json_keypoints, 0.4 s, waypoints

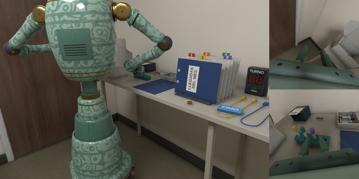R 317 -329 66, 82 -36 -44, -39 -92 1, 30. L 438 265 164, 78 -24 -58, -18 -97 17, 45. Base. Camera -1213 -380 437, 95 7 -32, 6 -100 -5
{"right": {"points": [217.9, -285.9, 119.0, 326.5, -306.0, 66.0, 306.8, -352.0, 66.7]}, "left": {"points": [344.2, 294.6, 232.8, 432.1, 233.9, 169.3, 443.5, 296.6, 158.0]}, "base": [0.0, 0.0, 0.000]}

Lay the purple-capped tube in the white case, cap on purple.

{"right": {"points": [241.2, -297.3, 102.3, 349.8, -317.4, 49.2, 330.1, -363.4, 49.9]}, "left": {"points": [344.4, 294.6, 232.7, 432.3, 233.9, 169.3, 443.6, 296.5, 158.0]}, "base": [-0.1, 0.1, 0.000]}
